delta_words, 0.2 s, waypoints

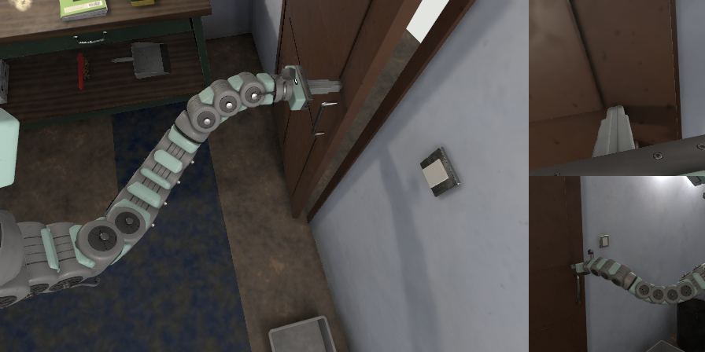R 229 725 557, 95 20 22, 22 0 -97, 0. Base. Camera 1916, 4 93 37, 100 -4 0

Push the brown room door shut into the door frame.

R right 36 away 5 tipnear 1 cw 2 tipleft 3 open 1 B500500500
